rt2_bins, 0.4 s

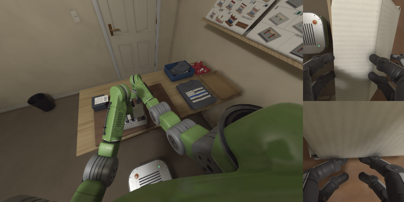R 634 -56 862, 1 17 -99, 1 99 17, 19, tips 19 -17 147, 18 18 147, -18 17 147, -18 -17 146. L 461 7 984, 12 -1 -99, 99 -4 12, 59, tips 18 35 147, 18 -40 147, -18 -41 147, -18 36 147. Base. Camera 100 -25 1588, 56 -19 -81, -33 -94 0

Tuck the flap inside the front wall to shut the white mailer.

0 128 128 128 128 128 128 224 128 128 128 128 127 127 128 128 128 128 128 128 109 128 140 127 107 125 160 128 120 127 128 131 127 128 131 127 128 121 127 128 128 128
